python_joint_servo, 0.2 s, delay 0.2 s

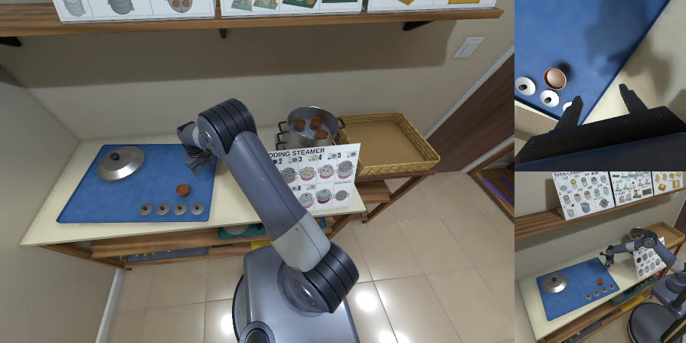R joints -35 62 60 1 55 -9, 541 341 903, 4 4 -100, 69 -72 0, 70. Torso joints 577. Base. Head -6 54. Camera 14 147 1592, 58 -6 -81, -10 -99 0
arm.servo_j([-0.612, 1.081, 1.048, 0.013, 0.959, -0.162])
arm.gripper.move(0.070)
torso.move(0.577)
base.move(0.000, 0.000, 0.000)
head.move(-0.101, 0.949)

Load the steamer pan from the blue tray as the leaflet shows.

arm.servo_j([-0.755, 1.226, 0.863, 0.003, 1.034, -0.030])
head.move(-0.100, 0.949)
